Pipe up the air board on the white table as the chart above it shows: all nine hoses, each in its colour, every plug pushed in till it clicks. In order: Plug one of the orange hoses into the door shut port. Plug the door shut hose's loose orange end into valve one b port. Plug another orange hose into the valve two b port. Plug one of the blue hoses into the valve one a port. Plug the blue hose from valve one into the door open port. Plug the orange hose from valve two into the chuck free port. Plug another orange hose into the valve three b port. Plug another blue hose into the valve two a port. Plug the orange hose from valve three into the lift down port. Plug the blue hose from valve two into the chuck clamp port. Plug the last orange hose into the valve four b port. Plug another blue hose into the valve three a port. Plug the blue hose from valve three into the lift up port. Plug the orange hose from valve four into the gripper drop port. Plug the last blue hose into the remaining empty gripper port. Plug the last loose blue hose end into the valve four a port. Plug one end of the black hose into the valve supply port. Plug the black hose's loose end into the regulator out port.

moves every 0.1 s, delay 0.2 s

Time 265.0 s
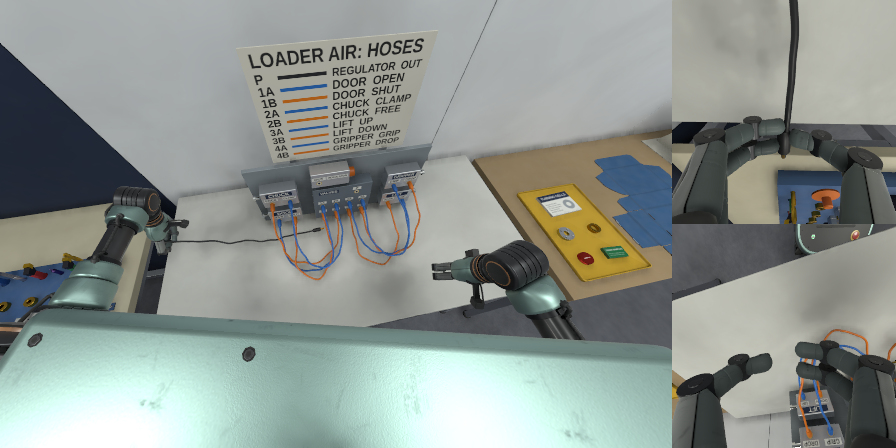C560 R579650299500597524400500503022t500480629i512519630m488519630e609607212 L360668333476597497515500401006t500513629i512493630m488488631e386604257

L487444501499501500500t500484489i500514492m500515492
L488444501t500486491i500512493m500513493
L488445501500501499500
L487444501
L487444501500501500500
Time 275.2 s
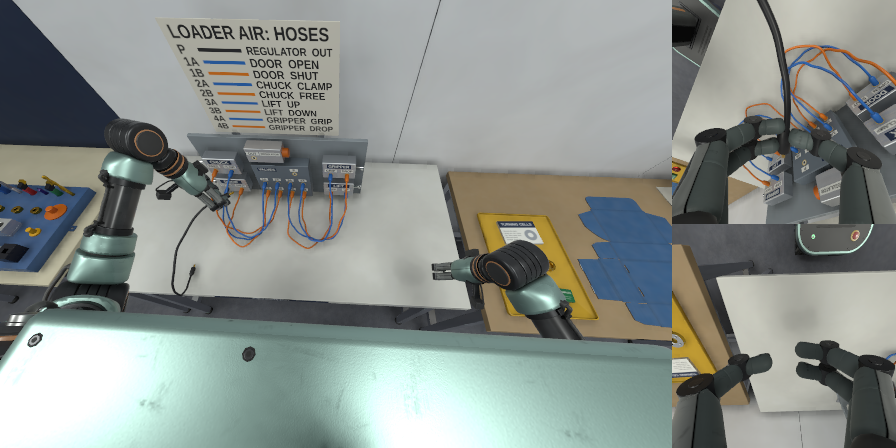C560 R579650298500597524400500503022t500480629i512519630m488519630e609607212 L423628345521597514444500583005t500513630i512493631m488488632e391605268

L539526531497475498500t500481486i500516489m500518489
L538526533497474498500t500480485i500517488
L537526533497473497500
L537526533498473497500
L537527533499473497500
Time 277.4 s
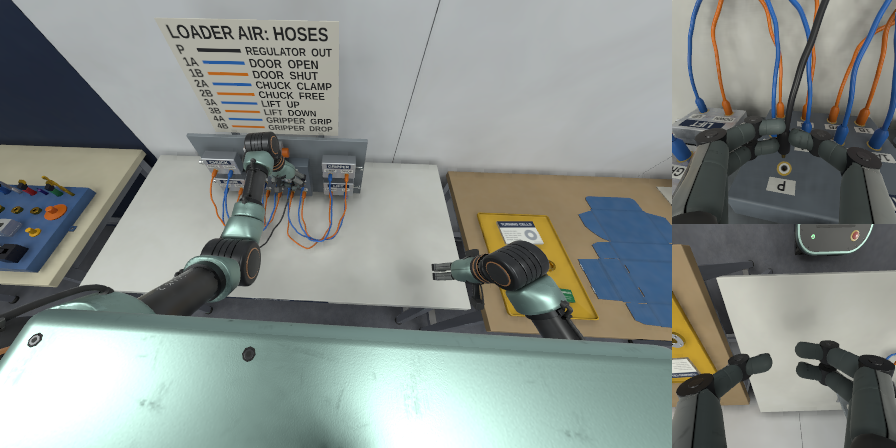C560 R579650298500597524400500503022t500480629i512519630m488519630e609607212 L462659383517596521402515511005t500513630i512494631m488488632e446610292

L499497501501499500500
L498496502502498500500
L498495502502498500500
L498496502
L499497503501499500500
L499499505
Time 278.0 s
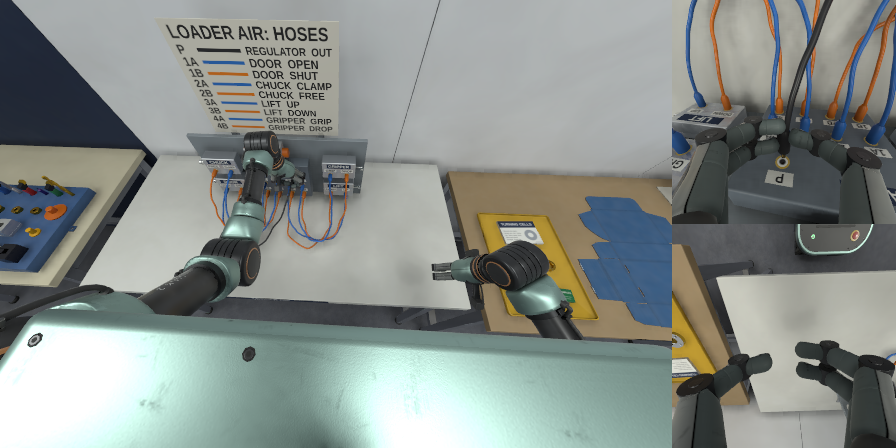C560 R579650298500597524400500503022t500480629i512519630m488519630e609607212 L461657385517596523402515509005t500513630i512494631m488488632e446611292

L500499505
L500499505
L500499505t500484489i500513492m500515491
L500498507t500482487i500515490m500516490
L500497510t500481486i500516489m500518489
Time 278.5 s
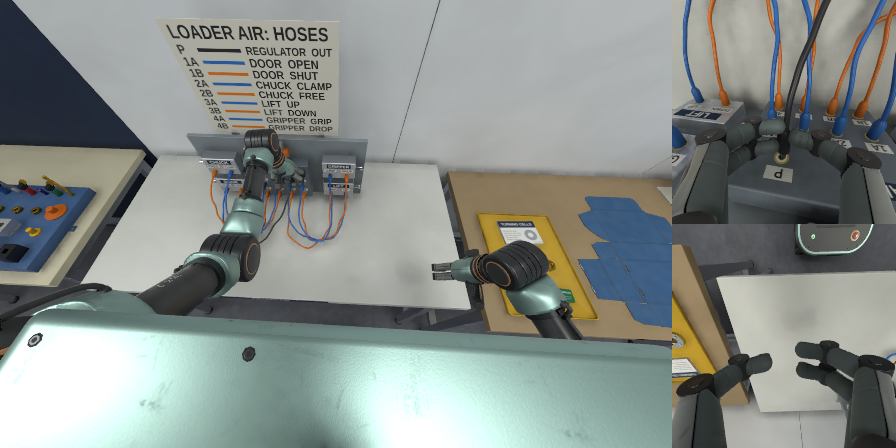C560 R579650298500597524400500503022t500480629i512519630m488519630e609607212 L461657387516596523401515508005t500513630i512493631m488488632e446609294

L500497512t500480485i500517488
L500496514
L500496516i500517489
L499502503500500500500
hold
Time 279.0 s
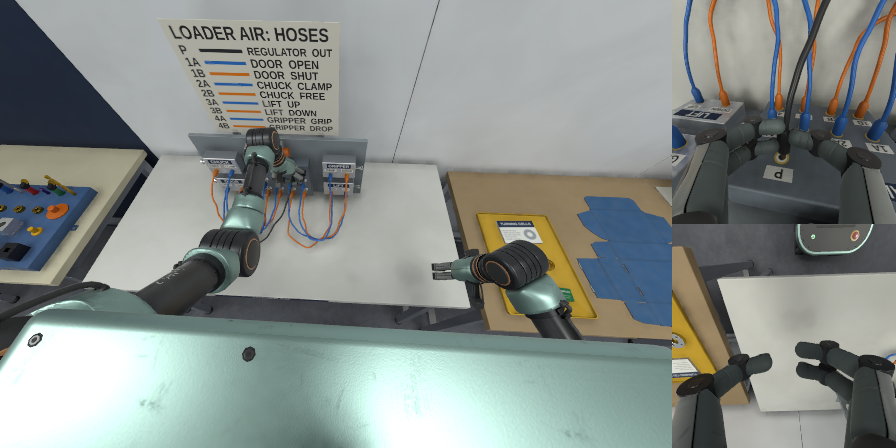C560 R579650299500597525400500503022t500480629i512519630m488519630e609608214 L461658389516596522401515508005t500513630i512493631m488488632e446607298

hold
hold
hold
hold
hold
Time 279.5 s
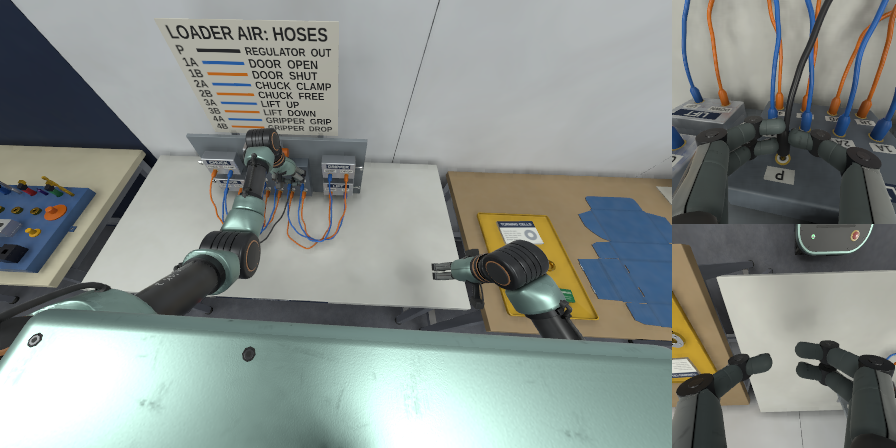C560 R579651299500597524400500503022t500480629i512519630m488519630e608608212 L461658388516596523401515508005t500513630i512494632m488488632e446608295

L499499498
L498499496
L498500494
L498500492
L498499491t500481486i500516489
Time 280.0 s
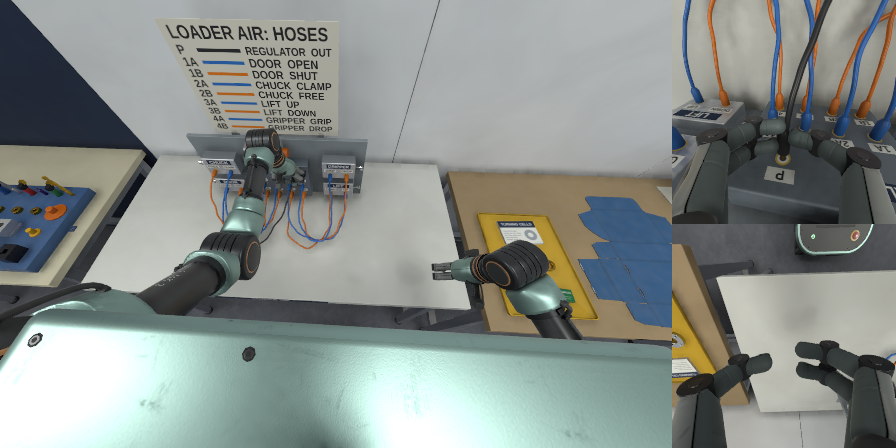C560 R579651298500597524400500503022t500480629i512519630m488519630e609607212 L461658387516596523401515509005t500512630i512494632m488488632e446608295

L499499491t500485490i500512492m500515492
L499499493
L500499495
L500499496
hold
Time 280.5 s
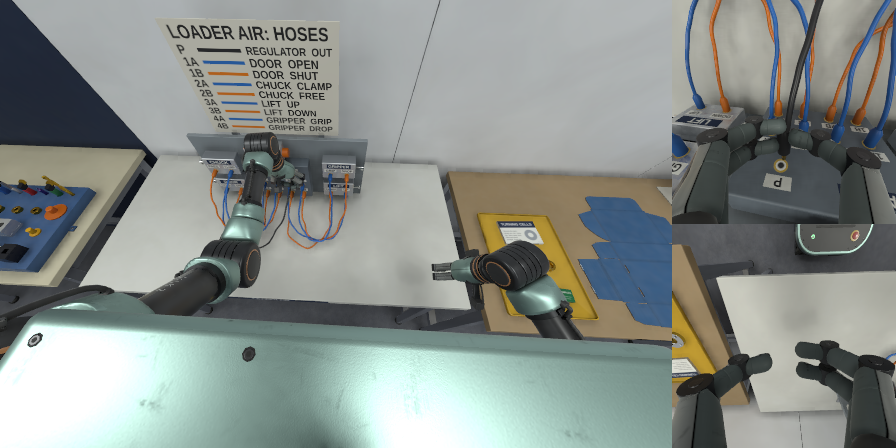C560 R579650298500597524400500503022t500480629i512519630m488519630e609607212 L461658384516596523401515508004t500513630i512494631m488488632e446611291

hold
hold
hold
hold
L499499498
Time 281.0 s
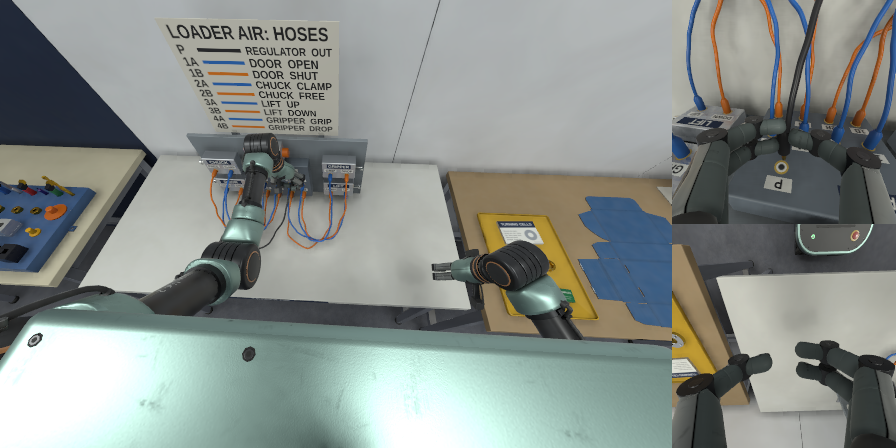C560 R579650298500597524400500503022t500480629i512519630m488519630e609607212 L461658383516596522401515508004t500513630i512494632m488488632e446612291

hold
hold
L499498499
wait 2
L500498501499501500500
L500496502498502500500
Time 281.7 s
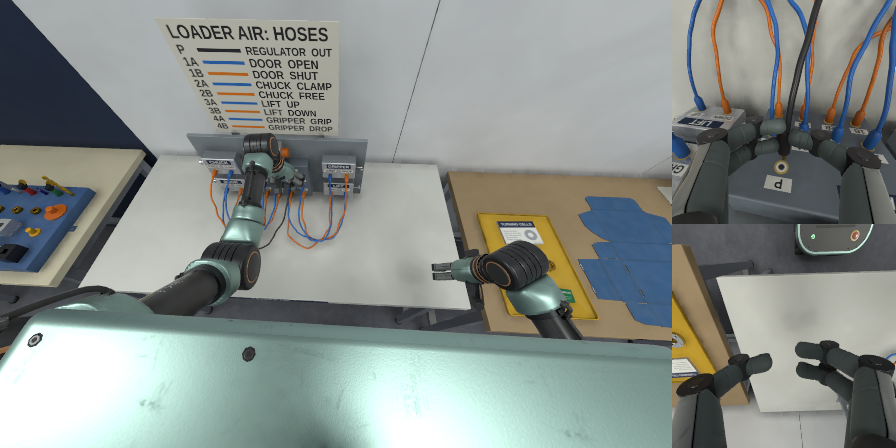C560 R579650298500597524400500503022t500480629i512519630m488519630e609607212 L461658382516596522401515508004t500513630i512494632m488488632e446612290

L500495503498502500500
L500497503498502500500
L500498504
L500499505
L500498505
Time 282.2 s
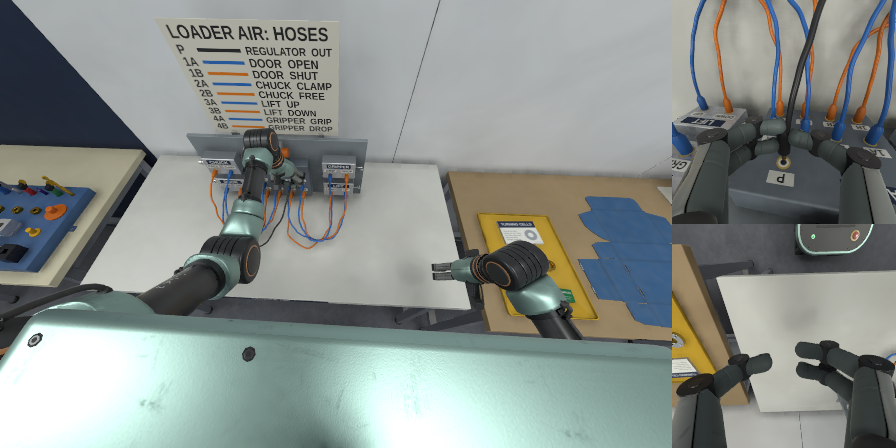C560 R579650298500597524400500503022t500480629i512519630m488519630e609607212 L461657384517597519402515511004t500513630i512494632m488488632e446609293

L500498505
L499499504
L499499505
L499498507t500484489i500513491m500515491
L500497509t500482488i500515490m500517490
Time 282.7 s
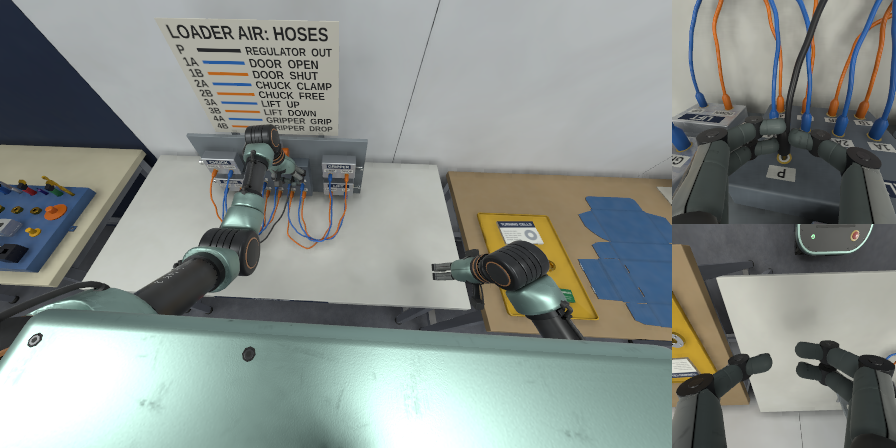C560 R579650298500597524400500503022t500480629i512519630m488519630e609607212 L462657387517597518402515511005t500513630i512494632m488488632e446607296

L500497511t500481486i500516489m500518489
L500496513t500480485i500517488m500519488
L500496516
L500496518
L499501502500500500500
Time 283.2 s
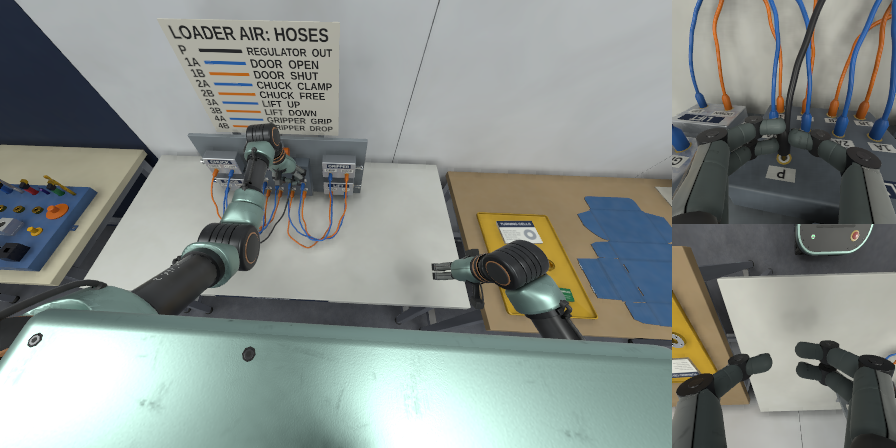C560 R579650299500597525400500503022t500480629i512519630m488519630e609608214 L462657389517597517402515511004t500512630i512494632m488488632e446605300

hold
hold
hold
hold
hold
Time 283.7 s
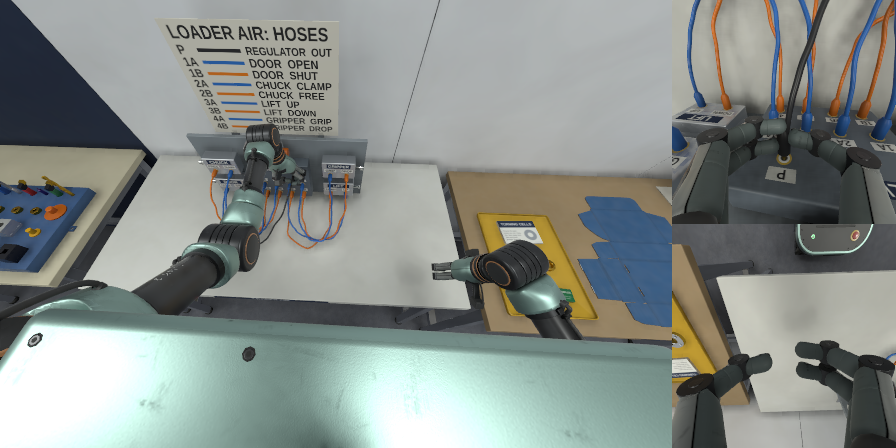C560 R579651298500597524400500503022t500480629i512519630m488519630e609607211 L462658387517597517402515511004t500512630i512494632m488488632e446605298

L500499498t500481487i500515490m500517490
L500499500t500481486i500516489m500518489
L500499502t500480485i500517488m500519488
L500499503t500483488i500514490m500516490
L500499505
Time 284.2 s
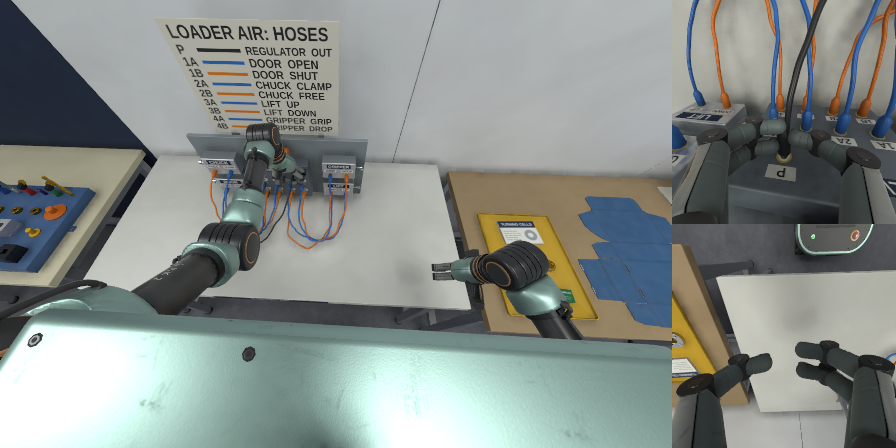C560 R579650298500597524400500503022t500480629i512519630m488519630e609607211 L462658388517597517402515511004t500513630i512494632m488488632e446605298

L500498506t500481486i500515489m500517489
L500498508t500480485i500517488m500519488
L500498509
L500498510
L500497512
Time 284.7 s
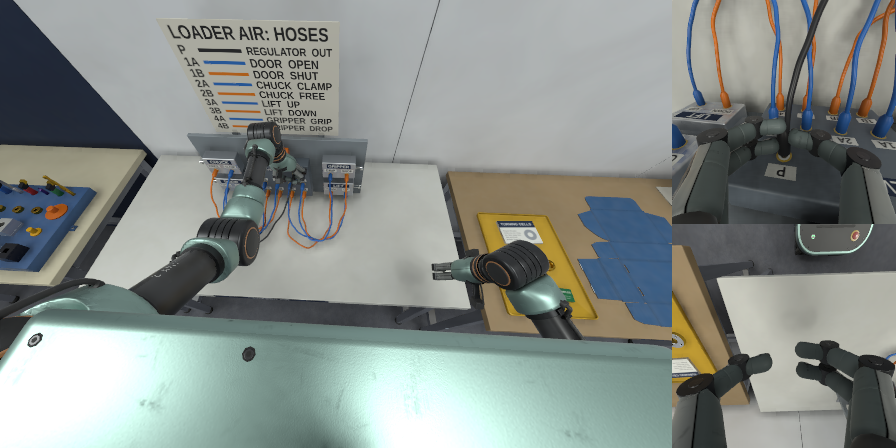C560 R579650299500597524400500503022t500480629i512519630m488519630e609608213 L462658390517597516402515511004t500513630i512494632m488488632e446603301

L500497513
L500497514
L500498512
L500498513
hold
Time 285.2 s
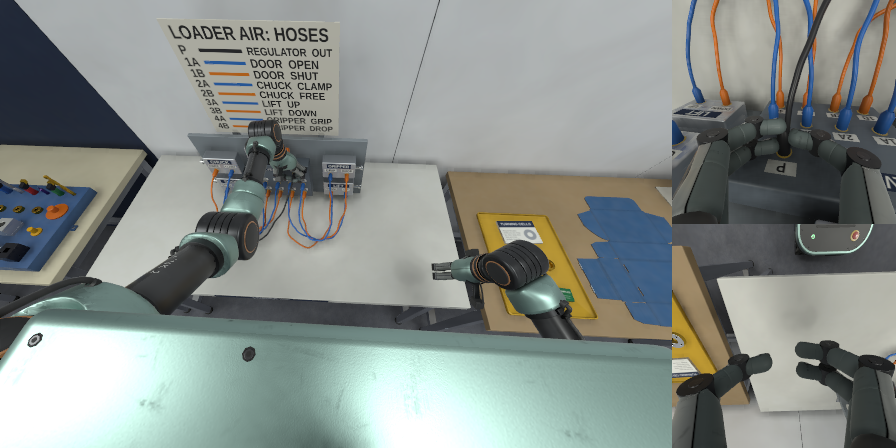C560 R579650299500597525400500503022t500480629i512519630m488519630e609608213 L462658392517597516402515511004t500513630i512494632m488488632e446600304

hold
hold
hold
hold
hold
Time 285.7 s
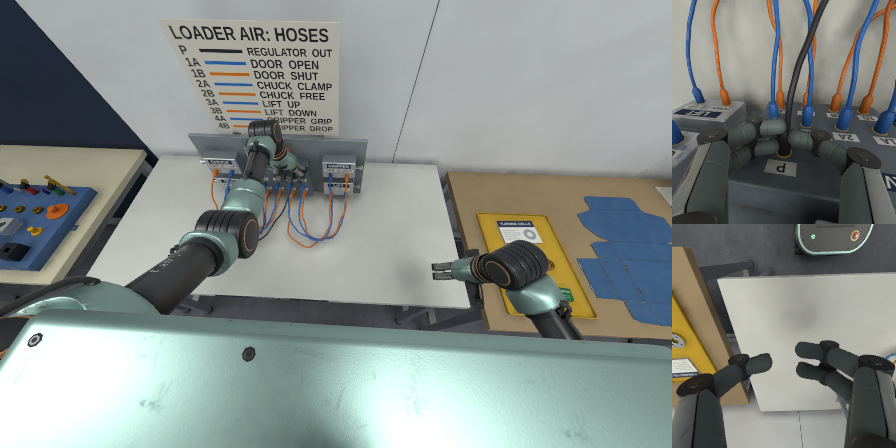C560 R579650299500597525400500503022t500480629i512519630m488519630e609608214 L462658392517597516402515511004t500513630i512494632m488488632e446600305

hold
hold
hold
L500498510
L500498507t500484488i500512490m500514491
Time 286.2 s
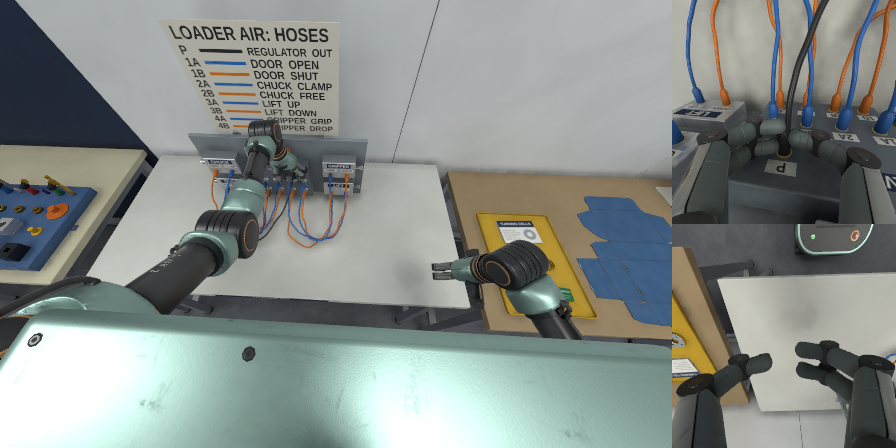C560 R579650299500597525400500503022t500480629i512519630m488519630e609608214 L462658392517597516402515511004t500513630i512494632m488488632e446600305

L500498506t500495495i500500496m500504496
L500498504t500505499i500489498m500495498
Lt500508500i500488499m500493499
L500496502t500508501i500489499m500492500
L499493496i500494501m500495501
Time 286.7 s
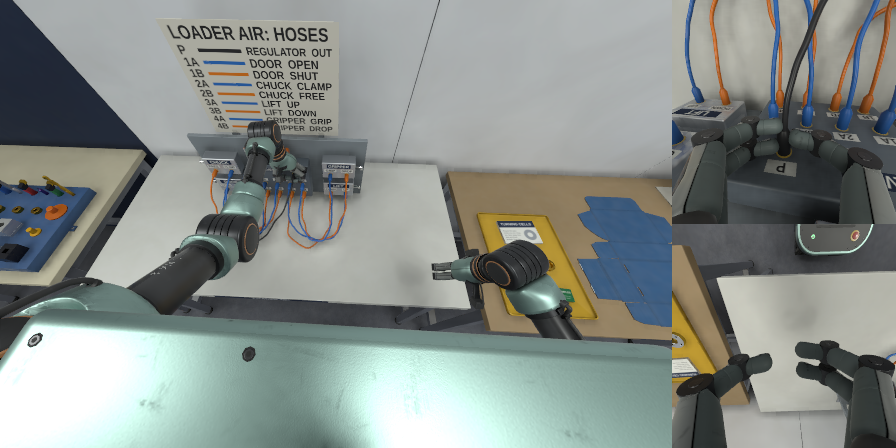C560 R579650299500597524400500503022t500480629i512519630m488519630e609608213 L462658391517597517402515511008t500513629i512489631m488488630e446602302

L496486491t500501500i500498500
L492482487500497500500
L486483483500493500500i500501500
L473490475501484501500
L460496467501475502500
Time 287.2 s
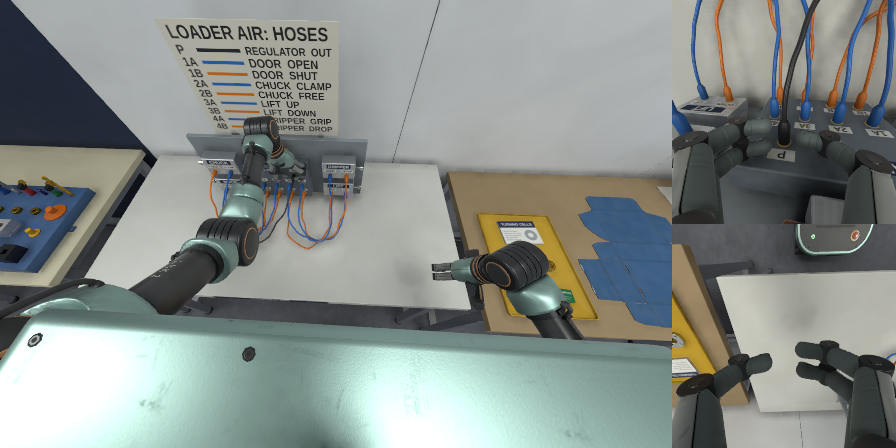C560 R579650298500597524400500503022t500480629i512519630m488519630e609607211 L461653389516597517402515509023t500520629i512480630m488481631e445604299

L452502461500469502500
L449504458500467502500
L448507457500466503500
L449507458499466503500
L450507460499466502500
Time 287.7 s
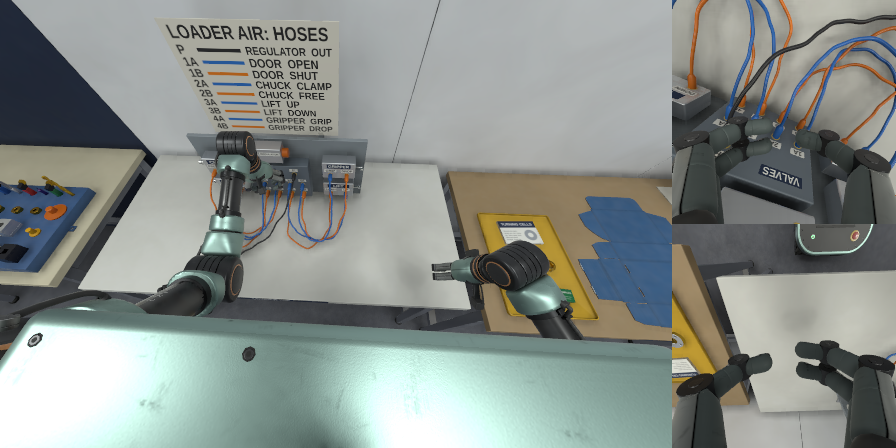C560 R579650298500597524400500503022t500480629i512519630m488519630e609607212 L441651373505597523406512467022t500520629i512481631m488481631e435617282

L448508459499465503500
L449509461498465503500
L449510461498465502500
L449512463498465502500
L451515465498465502500
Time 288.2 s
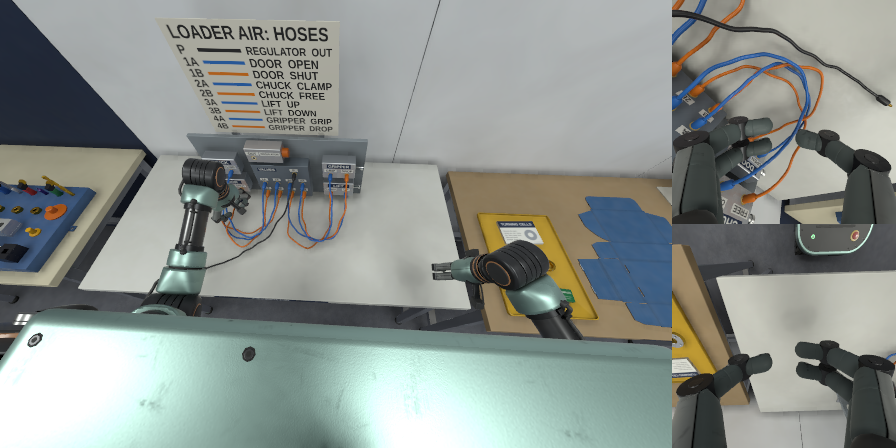C560 R579650298500597524400500503022t500480629i512519630m488519630e609607212 L414655352486597519443508419022t500520629i512481631m488481631e415620264

L451519466497464503500
L454521469496466502500
L460522474497470501500
L467523479498475501500
L479519486498484501500
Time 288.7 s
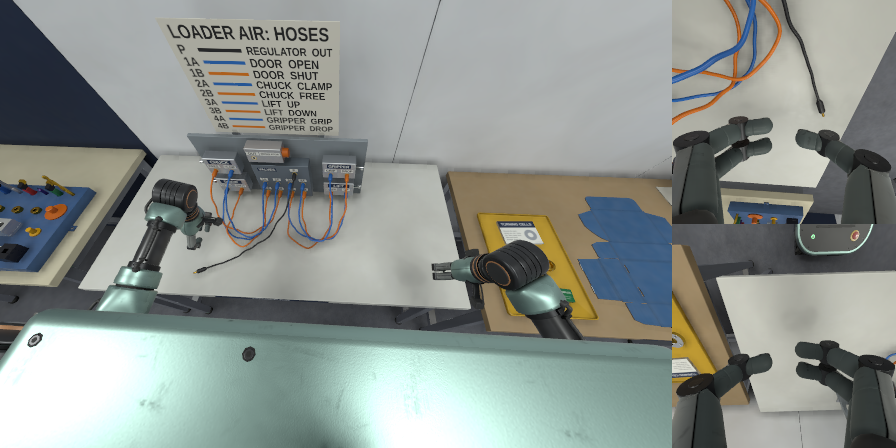C560 R579650299500597524400500503022t500480629i512519630m488519630e609607212 L388664334475597502501502400022t500520629i512481631m488481631e396613254

L490514492499492501500
L497507497
hold
hold
hold
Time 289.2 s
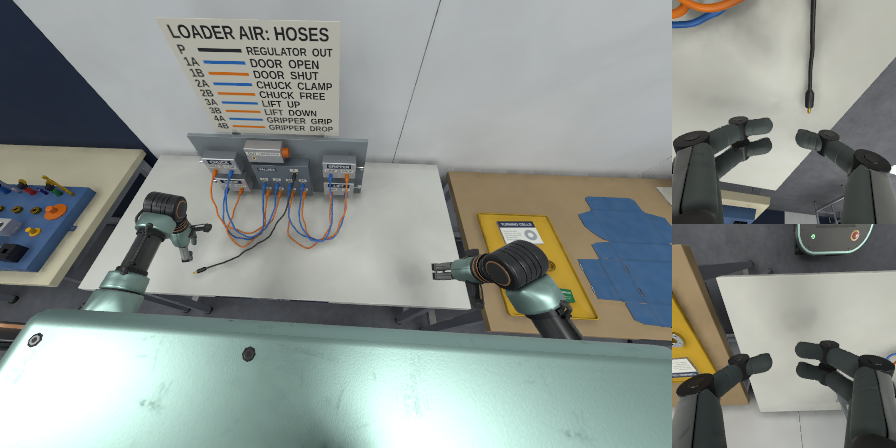C560 R579650299500597524400500503022t500480629i512519630m488519630e609607212 L378673328475596493527500404022t500520629i512481631m488481631e393611252

hold
hold
L501499499
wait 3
L501503497500499500500
L502508494
L502515488500496499500
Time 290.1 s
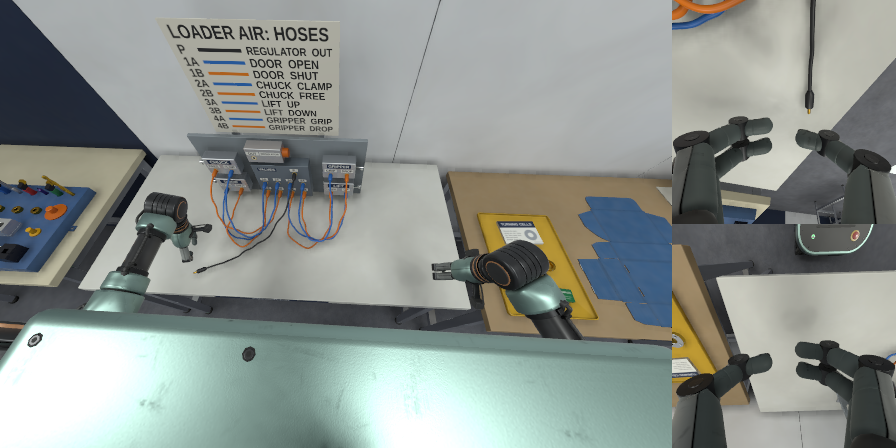C560 R579650299500597524400500503022t500480629i512519630m488519630e609607212 L378673328475596493527500404022t500520629i512481631m488481631e393611252

L503521484501494499500
L504525481501493499500
L504525481501492499500
L503525484500493500500
L502524489500496500500
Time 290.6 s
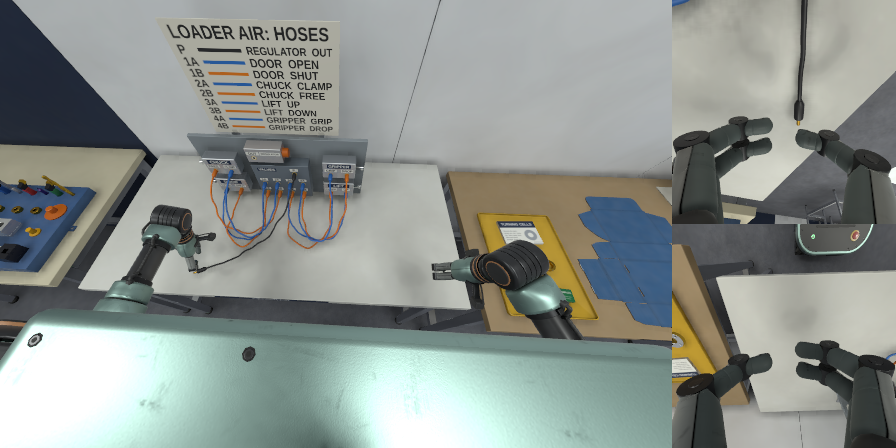C560 R579650299500597524400500503022t500480629i512519630m488519630e609607212 L380682322476597491534500406022t500520629i512481631m488481631e394613248

L502520495
L501516498
L500511499
L500507499
hold
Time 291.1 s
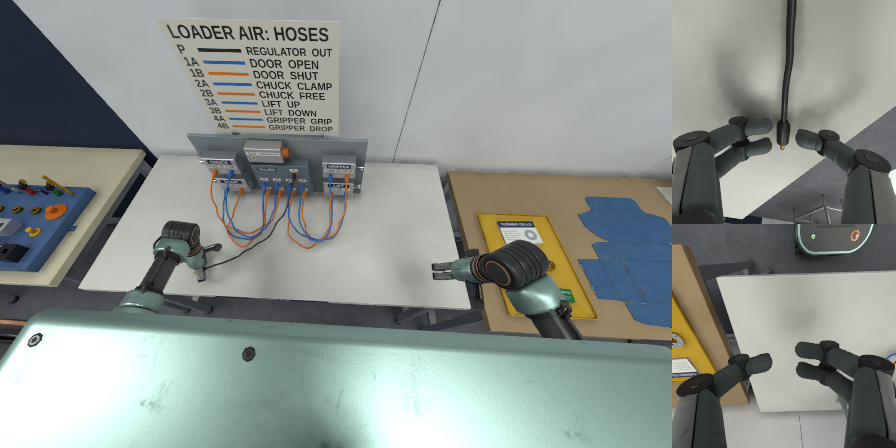C560 R579650299500597524400500503022t500480629i512519630m488519630e609608212 L381694317477597490540500408022t500520629i512481630m488481631e399616247

hold
hold
L502500499500499500500t500495500i500504501m500505500
L503500500
Lm500505500
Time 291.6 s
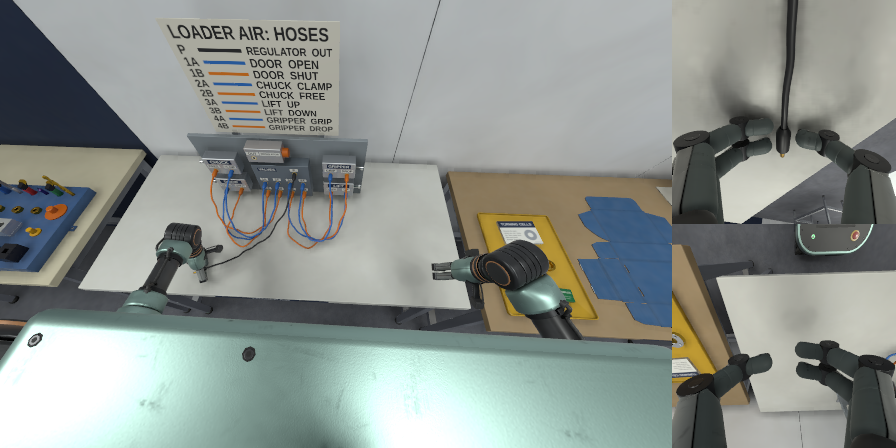C560 R579650299500597524400500503022t500480629i512519630m488519630e609608212 L381696317477597490540500408022t500520629i512482630m488481631e400617247

Lt500497500i500504501m500505500
Lt500497500i500504501m500505500
Li500504501m500505500
Lt500502500i500504501m500500499
Li500504501
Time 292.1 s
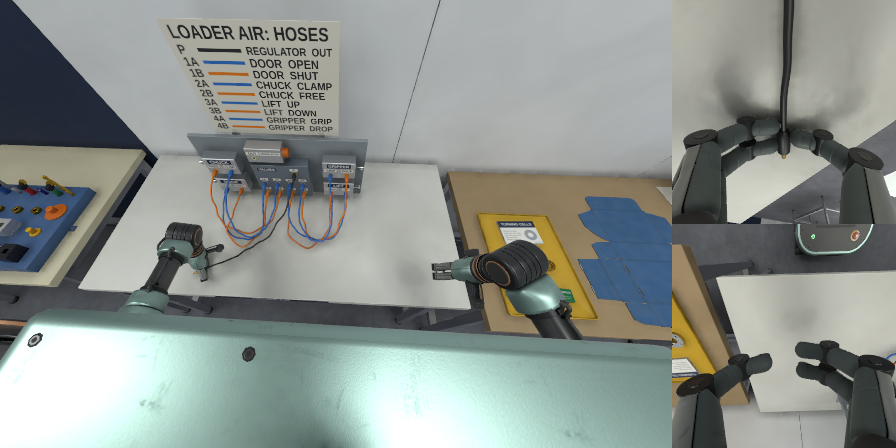C560 R579650299500597524400500503022t500480629i512519630m488519630e609608212 L381696318477597490541500409010t500514630i512488630m488487631e400617247

Li500504500m500499499
Li500504500
Li500504500
L500499498t500491496i500504498m500505498
L500495498t500484491i500509494m500511494
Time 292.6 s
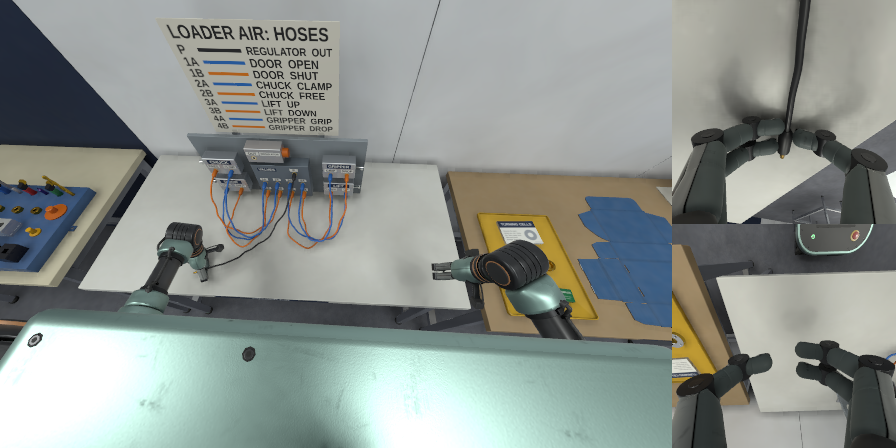C560 R579650299500597524400500503022t500480629i512519630m488519630e609608212 L381696318477597490541500409010t500517630i512493630m488487630e400617247

L501488499500501500500t500479486i500513491m500515491
L504475503500507500500t500484490i500512492m500512493
L507465507501514500500t500487492i500510494m500511494
L513458513501522500500
L517457519501528499500t500485490i500512493m500513493
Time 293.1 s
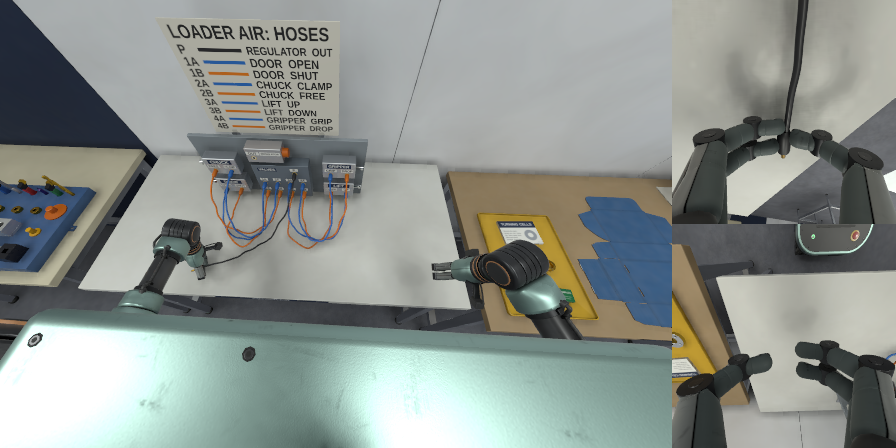C560 R579650299500597524400500503022t500480629i512519630m488519630e609608212 L382689318477597492535500406006t500513629i512493630m488488630e398616246

L519459523501531499500
L520463525501532499500
L522466527501532499500t500483488i500514491m500515492
L523469528500532499500t500481487i500515490m500516491
L524470531500533500500t500483489i500514492m500515492
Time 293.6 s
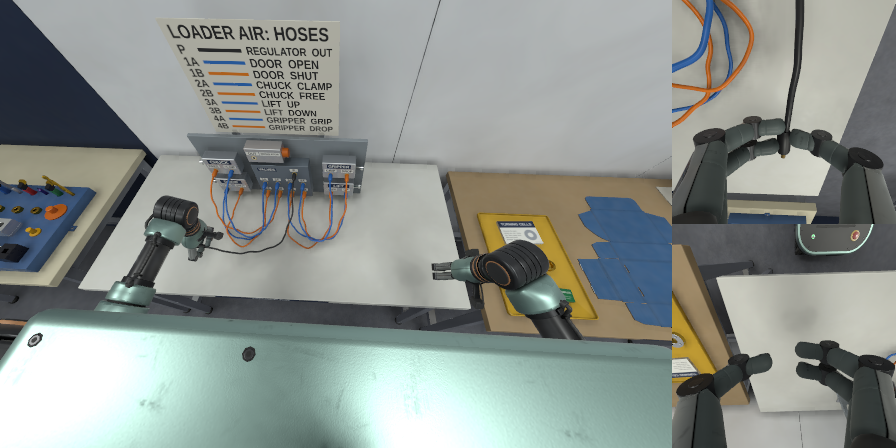C560 R579650299500597524400500503022t500480629i512519630m488519630e609608212 L391669330477597506484502401006t500513629i512493630m488488630e394613247

L526473534500533500500t500481486i500515490m500517490
L527476535500532500500t500482488i500515491m500516491
L528477536500532500500t500485490i500512493m500513493
L529478537500533501500t500486491
L529480538500533501500
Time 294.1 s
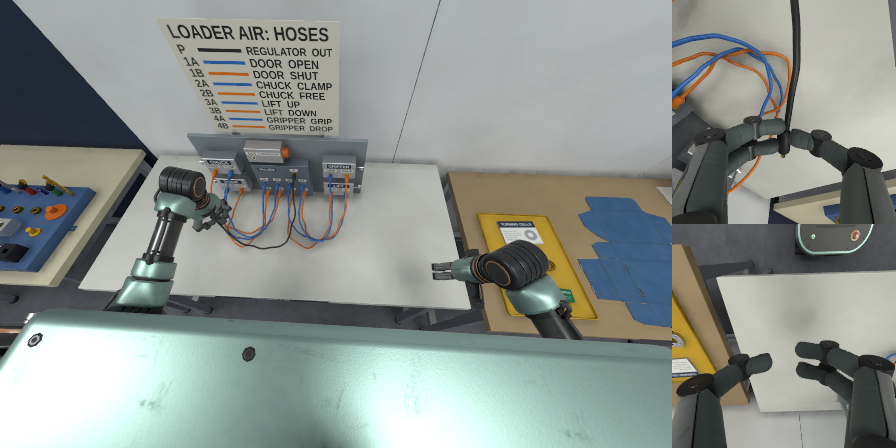C560 R579650299500597524400500503022t500480629i512519630m488519630e609608212 L405655347485597517432502426005t500513630i512493631m488488631e403617259

L529481538500533501500
L529481538500533501500
L528482538500532501500
L527483538501530501500
L521486535501525501500
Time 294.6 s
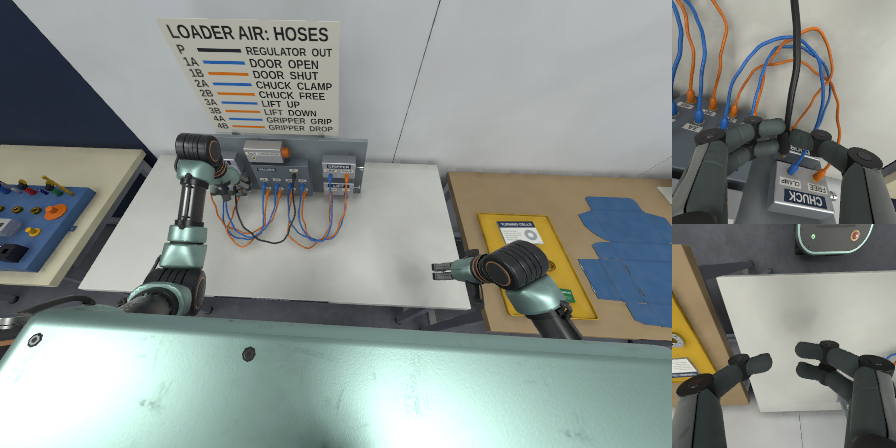C560 R579650298500597524400500503022t500480629i512519630m488519630e609607212 L420645368495597522403501477006t500513630i512493631m488488631e418616278

L515490531501518500500
L508495522500510500500
L503498514
L500499505
L500499501501500500500
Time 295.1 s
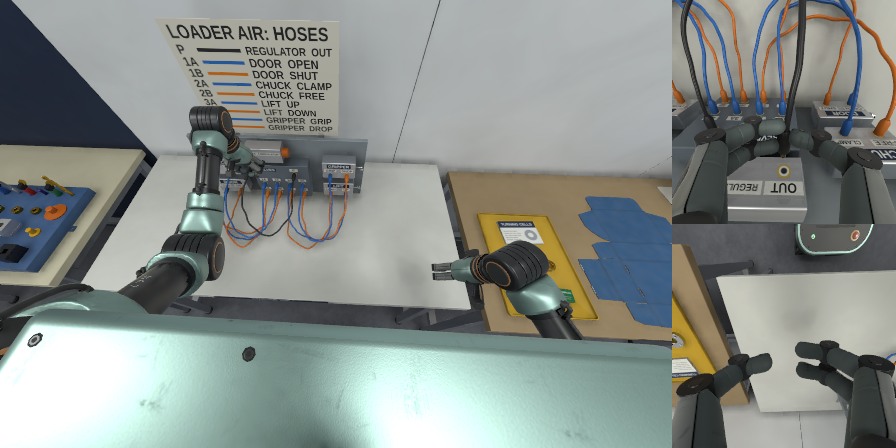C560 R579650298500597524400500503022t500480629i512519630m488519630e609607211 L429640383502597523401500510006t500513630i512493631m488488631e428608293

hold
hold
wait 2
L499499499
L498499498
hold
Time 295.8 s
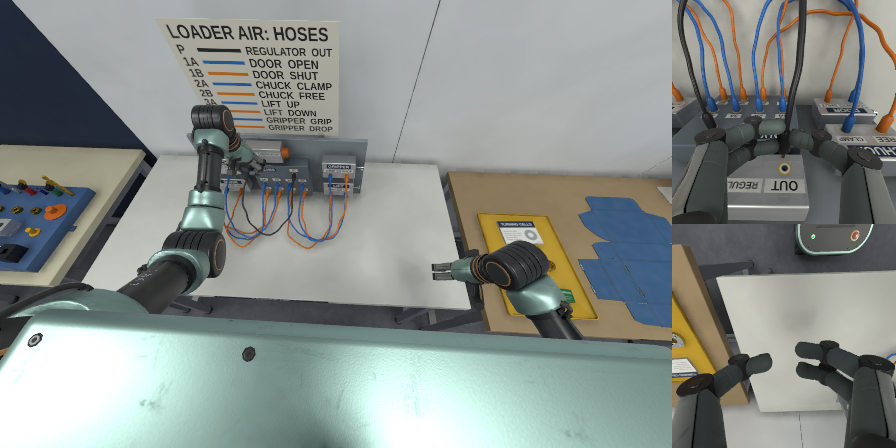C560 R579650298500597524400500503022t500480629i512519630m488519630e609607212 L429641385502597523401500510006t500513630i512493631m488488631e428607295

L499499499
hold
hold
L500498500
L500497501500499500500
L500497502
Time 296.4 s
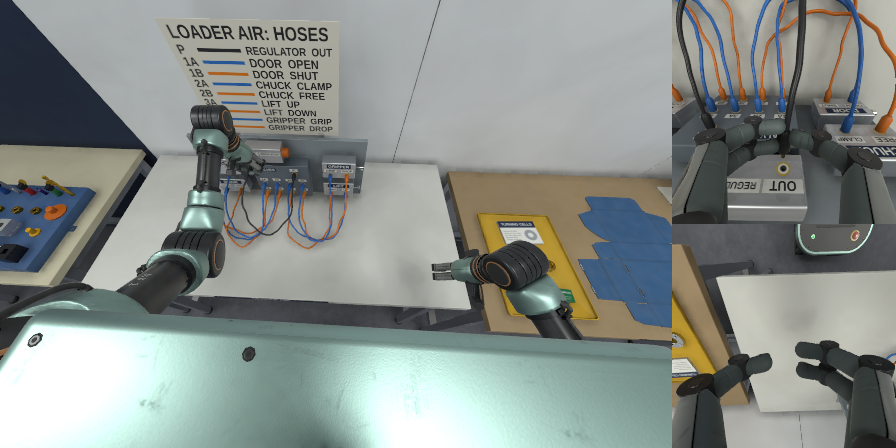C560 R579650298500597524400500503022t500480629i512519630m488519630e609607212 L429641385502597523401500510006t500513630i512493631m488488631e428607295

L500497502501498500500
L500497502
L500497502
L499497503500499500500
L500498504
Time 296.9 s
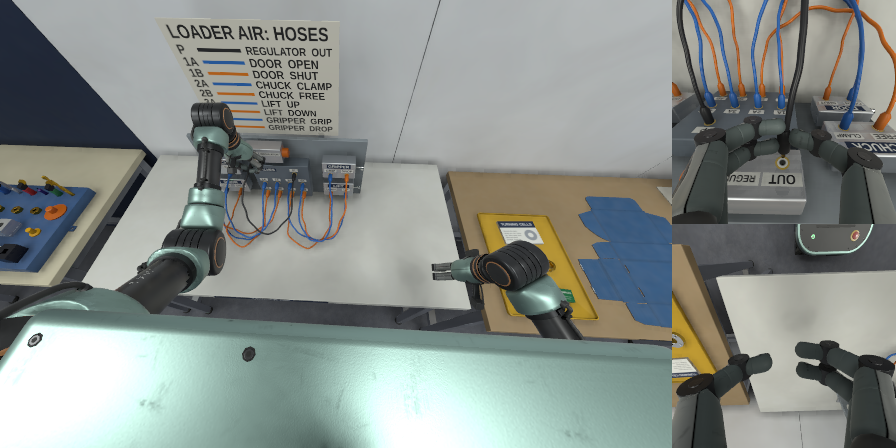C560 R579650298500597524400500503022t500480629i512519630m488519630e609607212 L429640386502597524400500508006t500513630i512493631m488488631e429606296

L500499505
L500499505
L500499505
L500498505t500485490m500514493
L499498506t500483488i500514491m500515491
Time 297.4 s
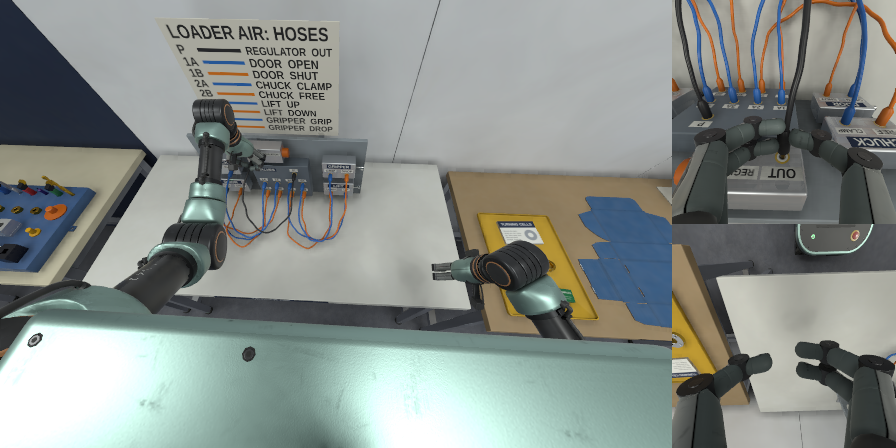C560 R579650298500597524400500503022t500480629i512519630m488519630e609607212 L429639389502597524400500507006t500513630i512493631m488488631e429604298

L499498507t500481487i500515490m500517491
L499498509t500480486i500516489m500517490
L499497508
L499497510
L500497512
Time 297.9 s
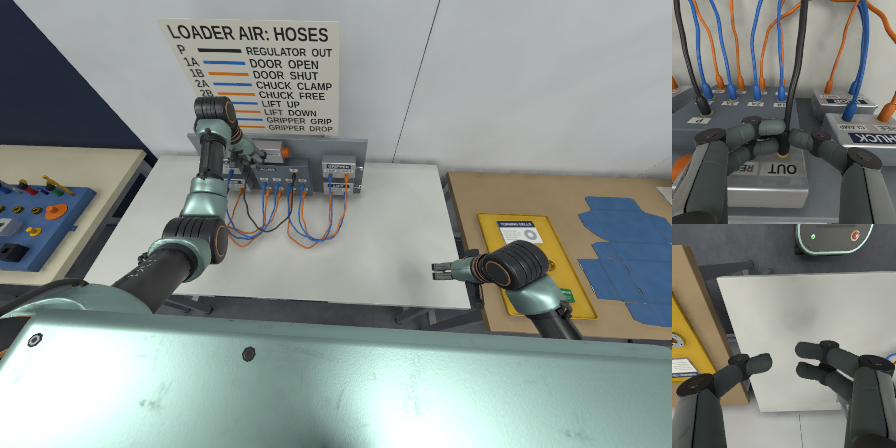C560 R579650299500597524400500503022t500480629i512519630m488519630e609607213 L429639392502597523400500507005t500513630i512493631m488488631e430602301

L500497513
L499497513
L499496512
hold
hold
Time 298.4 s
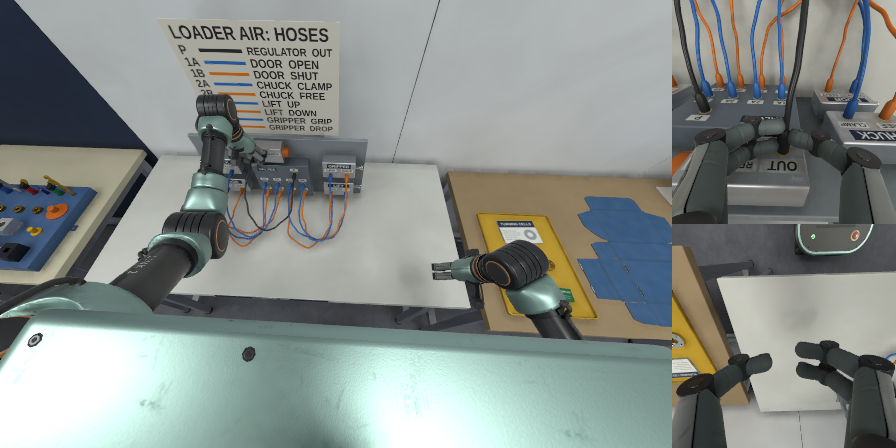C560 R579650299500597525400500503022t500480629i512519630m488519630e609608214 L429639394502597523400500507005t500513630i512493631m488487631e431600304

hold
L499496510t500481486
L499496507t500487490i500510492m500512492
L499496505t500498497i500498497m500502497
L499496504t500507500i500489499m500494499
Lt500508501i500488500m500493500
